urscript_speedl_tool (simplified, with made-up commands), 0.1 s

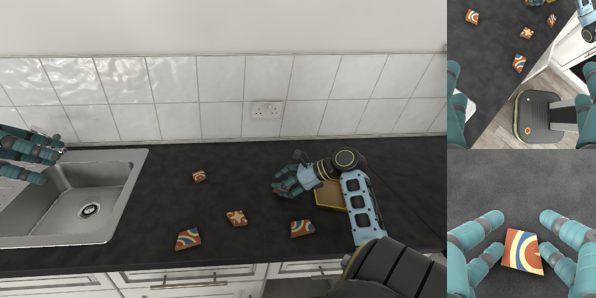R 192 489 487, -67 68 31, 42 0 91, 33, tips 19 -24 131, 19 25 131, -19 26 131, -19 -26 131. L -299 210 270, 72 63 28, 59 -34 -73, 112, tips 19 66 131, 19 -66 131, -19 -66 131, -19 66 131. Base. Camera 520, 0 58 82, 100 0 0

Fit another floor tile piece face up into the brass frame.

right: speedl(in_tool([0.000, 0.000, 0.000, 0.00, 0.00, 0.00]), a=5)
right: rq_move(223)
right: set_thumb([0.000, 0.066, -0.025])
right: set_index([0.000, -0.108, -0.035])
right: set_middle([0.000, -0.103, -0.034])
right: set_ring([0.000, 0.103, -0.034])
left: speedl(in_tool([0.000, 0.000, 0.000, 0.00, 0.00, 0.00]), a=5)
left: rq_move(0)
left: set_thumb([0.000, 0.000, 0.000])
left: set_index([0.000, 0.000, 0.000])
left: set_middle([0.000, 0.000, 0.000])
left: set_ring([0.000, 0.000, 0.000])
set_base([0.000, 0.000, 0.00])
